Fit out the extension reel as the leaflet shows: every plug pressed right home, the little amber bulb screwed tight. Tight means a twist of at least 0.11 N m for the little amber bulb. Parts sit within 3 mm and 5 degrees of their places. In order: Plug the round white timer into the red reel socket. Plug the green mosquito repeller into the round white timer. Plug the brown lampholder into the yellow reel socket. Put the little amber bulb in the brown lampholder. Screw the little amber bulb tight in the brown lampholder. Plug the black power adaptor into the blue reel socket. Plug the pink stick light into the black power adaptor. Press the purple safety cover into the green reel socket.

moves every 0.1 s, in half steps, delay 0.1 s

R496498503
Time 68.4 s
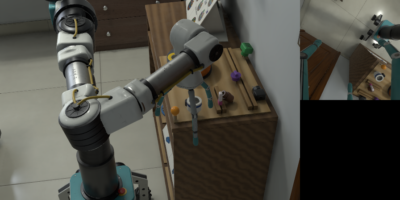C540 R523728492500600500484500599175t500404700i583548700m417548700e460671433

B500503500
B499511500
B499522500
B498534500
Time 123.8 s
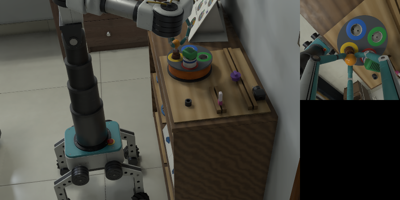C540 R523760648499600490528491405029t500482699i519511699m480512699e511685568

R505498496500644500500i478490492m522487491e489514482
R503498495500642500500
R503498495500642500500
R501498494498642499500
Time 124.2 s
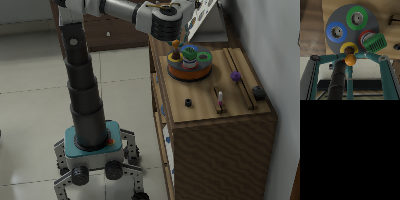C540 R523760648491600495446491416029t500482699i518511699m480512699e509688565

R499498493498644499500
R497498494498644499500
R494498494500644500500e477506464
R494498494500642500500
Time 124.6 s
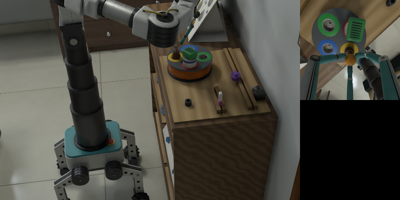C540 R523760647491600503401491486029t500482699i518511699m480512699e506690560

R493498496500642500500
R490498497500642500500
R489498499500644500500
R490498501500644500500
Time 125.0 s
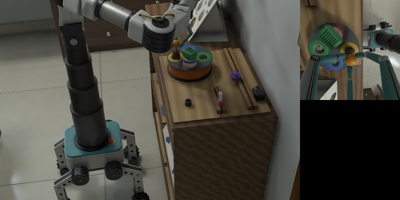C540 R523760646496600509425491565029t500482699i518511699m480512699e502691555

R489498503500644500500e489504487
R492498502500622500500e493502492
R494498503500576500500
hold
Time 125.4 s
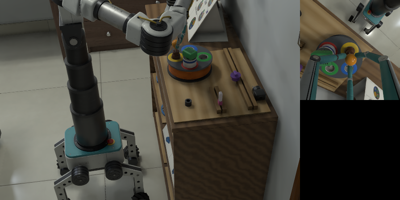C540 R522760646503600509487491599029t500482699i518511699m480512699e501692553

hold
R497498501500498500500
hold
hold
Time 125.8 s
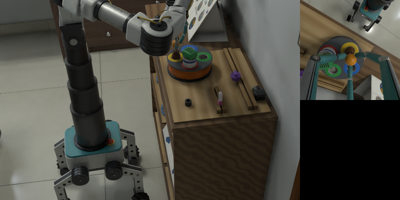C540 R522760646503600509490491599029t500482699i518512699m480512699e501692553

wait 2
Rt500509497i485492495m516492495
Rt500503499i496498499m505498499
Rt500499500i501500500m499500500
Rt500499500i501501500m499501500
Rt500498500i501501500m499501500
R498498503t500498500i502501500m499501500
Rt500493500i504502500m496502500
hold
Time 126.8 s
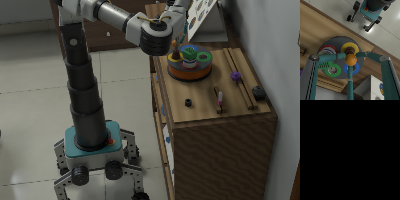C540 R522761646503600509490491599038t500477699i522514699m476514700e501692553

Rt500495501i503501500m498501500
Rt500498501m501500500
R499498502497488501500
R500498504488446500500t500499500
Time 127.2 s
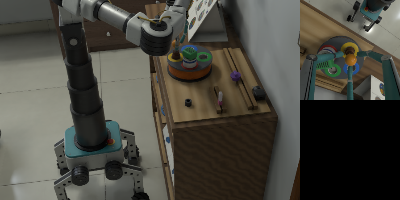C540 R522761646503600509488492599045t500472700i525515699m475515700e502692554

R500498509479402500500
R500496509482372499500
R500496509489360499500
R498496503496356500500e505482503
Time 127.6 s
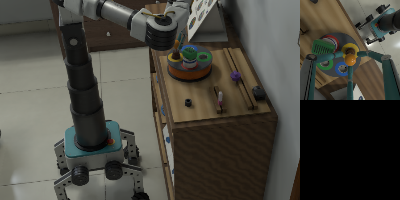C540 R522760647500600500429500571045t500471700i525515699m475515700e506690560

R498496503498356499500
R500496504500356500500
R500496504500356500500
R498498503500356500500
